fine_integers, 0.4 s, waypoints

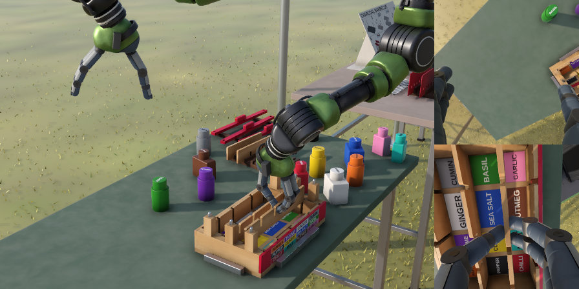R 391 -11 872, -9 -11 -99, -90 44 3, 0, tips 0 -8 145, 12 9 146, -12 9 146. L 737 89 1164, 17 -3 -99, -92 -36 -15, 126, tips 0 75 145, 12 -74 147, -12 -74 147. Base. Camera 310 1200 1529, 17 -91 -39, -98 -18 -1
39096,-1056,87238,15936,-25474,725,0,0,-803,14475,1151,910,14602,-1152,893,14599,73679,8930,116380,-25166,17364,-2357,12610,0,7519,14542,1152,-7409,14653,-1152,-7409,14653,0,0,0

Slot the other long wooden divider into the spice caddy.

39015,-1127,86624,15921,-25455,754,0,0,1010,13564,1152,-812,13776,-1151,-825,13775,73657,8893,116390,-25158,17360,-2346,12610,0,7520,14542,1152,-7410,14652,-1151,-7410,14652,0,-8,1
